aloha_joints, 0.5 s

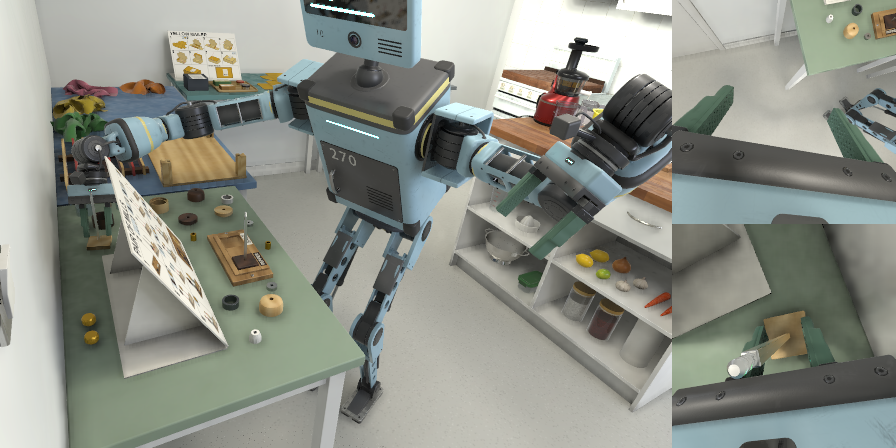R joints 95 46 -66 50 -82 70 -58, 666 -404 40, 27 41 -87, 82 -57 -1, 40. L joints 117 67 -40 69 96 -115 -40, 497 527 390, 33 -39 -86, -76 -65 0, 110. Torso joints 403. Base. Camera 1127 622 678, -73 -48 -49, -60 80 11
[2.042, 1.173, -0.705, 1.210, 1.669, -2.008, -0.704, 1.00, 1.655, 0.794, -1.150, 0.875, -1.428, 1.221, -1.017, 0.36, 0.403, 0.000, 0.000, 0.000]

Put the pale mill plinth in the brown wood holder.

[2.042, 1.173, -0.705, 1.210, 1.670, -2.008, -0.704, 1.00, 1.650, 0.802, -1.147, 0.888, -1.426, 1.212, -1.016, 0.00, 0.403, 0.000, 0.000, 0.000]
